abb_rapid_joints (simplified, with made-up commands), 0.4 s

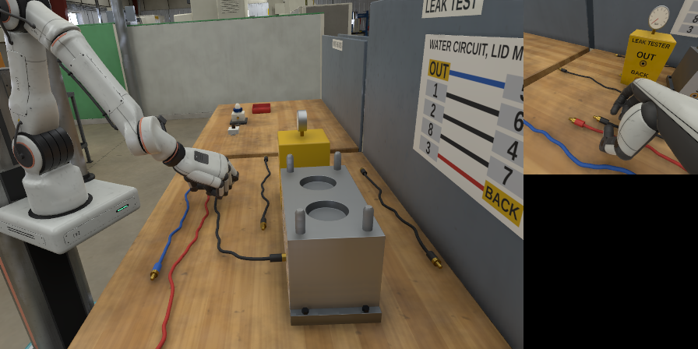R joints -6 5 136 64 45 -90, 452 230 29, -27 40 -88, 84 54 -1, 14, tips 24 41 154, 24 92 157, 9 61 105, -14 57 93, -30 55 85. Torso joints 486. Base. Camera 1045 -530 464, -45 81 -38, 88 47 -6
MoveAbsJ [-6.3,5.2,135.9,63.6,45.1,-89.9], v10, fine, tool0;
g_MoveTo 14.3;
Set_thumb [24.3,41.1,154.3];
Set_index [24.3,92.1,156.6];
Set_middle [8.8,61.3,104.8];
Set_ring [-13.9,57.4,93.5];
Set_little [-30.1,55.5,84.6];
Set_torso [486.2];
Set_base [0.0,0.0,0.0];

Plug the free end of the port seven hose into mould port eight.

MoveAbsJ [-6.3,11.0,129.7,55.8,52.8,-94.7], v80, fine, tool0;
g_MoveTo 14.6;
Set_thumb [24.4,41.1,154.2];
Set_index [23.8,91.8,156.3];
Set_middle [8.7,61.6,105.2];
Set_ring [-14.0,57.3,93.6];
Set_little [-30.5,55.4,84.8];
